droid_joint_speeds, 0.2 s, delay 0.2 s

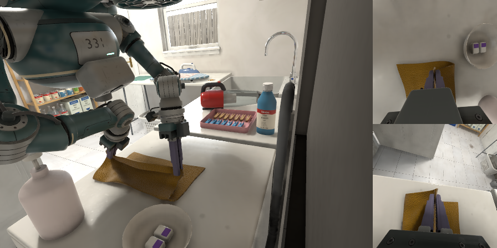R joints 47 22 -95 107 -94 73 -101, 69 -3 907, -62 20 -76, 4 97 22, 4. L joints 36 13 -57 94 38 -88 57, 328 2 905, 12 -22 -97, -3 -98 22, 4. Torso joints 663. Camera 600 -380 1238, -47 79 -39, 87 48 -10

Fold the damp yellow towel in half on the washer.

[-0.14, -0.27, 0.07, -0.45, -0.01, -0.22, -0.27, 0.98, -0.07, 0.22, 0.01, 0.05, -0.10, 0.01, -0.01, 1.00, 0.000]
